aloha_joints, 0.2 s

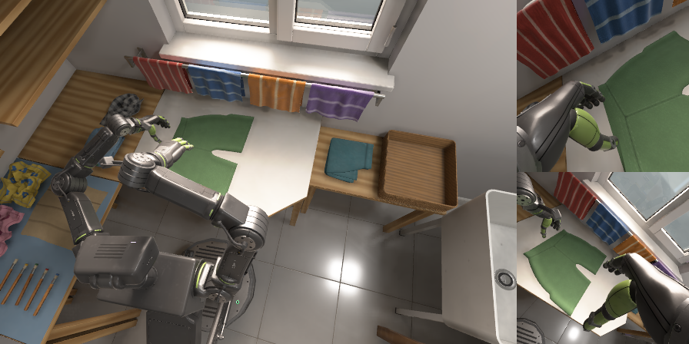R joints 152 20 -91 86 -67 99 -113, 359 -37 1182, 0 0 -100, 100 0 0, 96, tips 15 -12 123, 21 106 124, 4 106 125, -13 107 122, -28 104 102. L joints 100 43 -81 82 83 -72 41, 601 194 922, -6 -21 -98, -100 7 5, 70, tips 15 -5 124, 21 -90 126, 4 -89 125, -12 -90 122, -28 -91 108. Torso joints 230. Base. Camera 80 -395 1887, 37 12 -92, 16 -98 -7
[1.742, 0.751, -1.420, 1.428, 1.456, -1.257, 0.712, 0.72, 0.015, -0.005, 0.124, 0.021, -0.090, 0.126, 0.004, -0.089, 0.125, -0.012, -0.090, 0.122, -0.028, -0.091, 0.108, 2.653, 0.356, -1.587, 1.499, -1.170, 1.734, -1.971, 1.00, 0.015, -0.012, 0.123, 0.021, 0.106, 0.124, 0.004, 0.106, 0.125, -0.013, 0.107, 0.122, -0.028, 0.104, 0.102, 0.230, 0.000, 0.000, 0.000]

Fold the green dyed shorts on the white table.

[1.823, 0.679, -1.514, 1.398, 1.422, -1.265, 0.712, 0.73, 0.015, -0.005, 0.124, 0.021, -0.090, 0.126, 0.004, -0.089, 0.125, -0.013, -0.090, 0.122, -0.028, -0.091, 0.108, 2.652, 0.359, -1.587, 1.506, -1.170, 1.731, -1.967, 1.00, 0.015, -0.012, 0.123, 0.021, 0.106, 0.124, 0.004, 0.106, 0.125, -0.013, 0.107, 0.122, -0.028, 0.104, 0.102, 0.232, 0.000, 0.000, 0.000]
